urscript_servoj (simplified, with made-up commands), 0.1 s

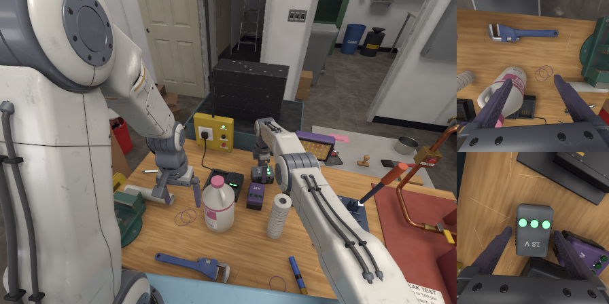R joints -13 91 21 -3 68 -86, 877 -58 47, 1 -5 -100, -98 -18 0, 80. L joints 0 18 135 0 27 0, 580 185 220, 0 0 -100, 0 100 0, 80. Torso joints 747. Camera 242 10 752, 72 9 -68, 12 -99 0
right: servoj([-0.2303, 1.5819, 0.3735, -0.0553, 1.1929, -1.5029])
right: rq_move(0)
left: servoj([-0.0002, 0.3176, 2.3522, 0.0000, 0.4718, 0.0009])
left: rq_move(0)
set_torso([0.747])

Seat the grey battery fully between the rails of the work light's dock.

right: servoj([-0.2291, 1.5966, 0.3540, -0.0553, 1.1965, -1.5043])
